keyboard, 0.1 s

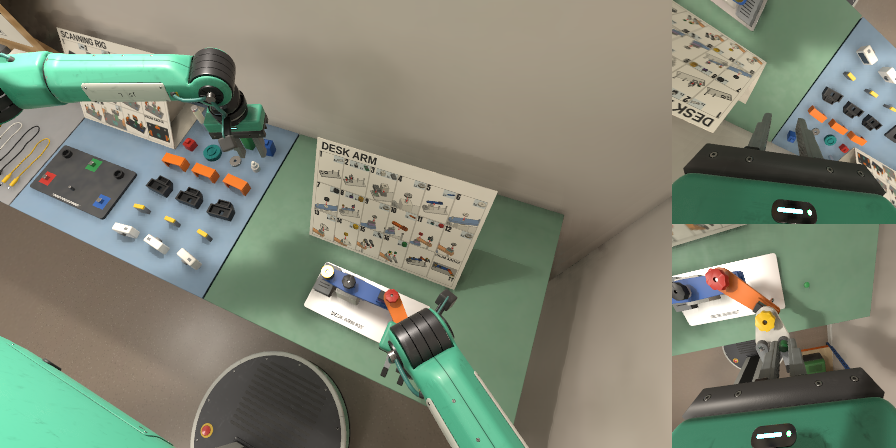R 58 759 73, 0 100 0, 89 0 -45, 13. L -259 646 491, 0 100 0, -100 0 5, 37. Base. Camera 968, -10 90 42, 99 11 0

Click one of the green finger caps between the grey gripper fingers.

R> r1 x13
